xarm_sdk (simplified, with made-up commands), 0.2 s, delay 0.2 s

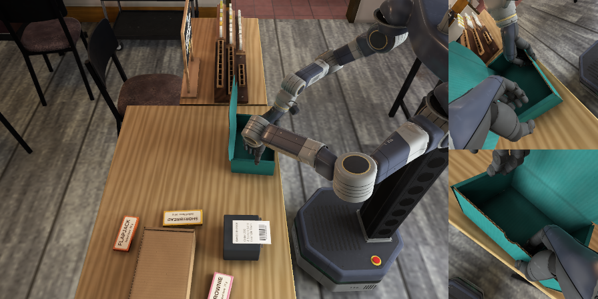R 440 -90 822, -25 18 -95, 97 11 -23, 0, tips 17 40 124, 21 54 126, 5 51 124, -12 47 122, -28 50 109. L 524 62 904, 2 13 -99, 15 98 14, 32, tips 16 -23 124, 21 -70 125, 4 -70 125, -12 -71 122, -27 -73 109. Base. Camera 667 824 1843, -2 -65 -76, -100 3 0
right.set_servo_cartesian([440.4, -90.4, 821.8, -166.3, -11.5, 94.0])
right.set_gripper_position(0)
right.move_thumb(16.7, 40.4, 123.7)
right.move_index(21.1, 54.0, 126.1)
right.move_middle(4.8, 51.4, 123.6)
right.move_ring(-12.2, 47.2, 121.7)
right.move_little(-28.0, 49.6, 108.7)
left.set_servo_cartesian([524.4, 61.7, 904.0, 172.2, 0.2, 171.5])
left.set_gripper_position(288)
left.move_thumb(15.6, -22.8, 124.0)
left.move_index(21.4, -70.2, 125.0)
left.move_middle(3.9, -70.4, 125.4)
left.move_ring(-12.3, -70.8, 121.8)
left.move_little(-27.3, -73.2, 109.4)
base.move(0.0, 0.0, 0.0)

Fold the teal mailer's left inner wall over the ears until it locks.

right.set_servo_cartesian([440.5, -90.5, 821.2, -165.9, -11.7, 94.0])
right.move_thumb(20.5, 78.6, 101.6)
right.move_index(19.0, 26.3, 111.3)
right.move_middle(5.0, 42.8, 119.7)
right.move_ring(-11.7, 45.0, 120.7)
right.move_little(-27.9, 49.5, 108.7)
left.set_servo_cartesian([542.9, 72.7, 894.6, 166.2, -1.8, 172.5])
left.move_thumb(15.4, -22.9, 124.0)
left.move_index(21.4, -70.6, 124.5)
left.move_middle(3.8, -70.8, 124.9)
left.move_ring(-12.4, -70.7, 121.9)
left.move_little(-27.3, -73.0, 109.4)
